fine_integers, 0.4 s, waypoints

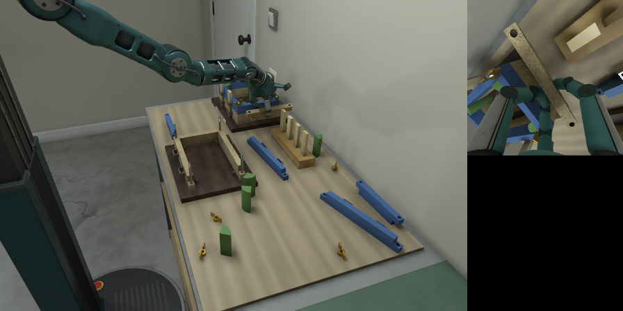R 694 226 108, 22 22 -95, -88 -37 -29, 10, tips 0 -6 147, 21 12 153, -7 4 148. Base. Camera 216 -878 709, 25 79 -56, 95 -31 -2
69390,22598,10764,-23761,15448,-940,978,0,-645,14691,2131,1230,15320,-738,426,14804,0,0,0

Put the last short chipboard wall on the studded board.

69379,22608,12791,-23763,15447,-936,693,0,456,13890,-1369,-770,12920,1289,-761,13166,1,0,0
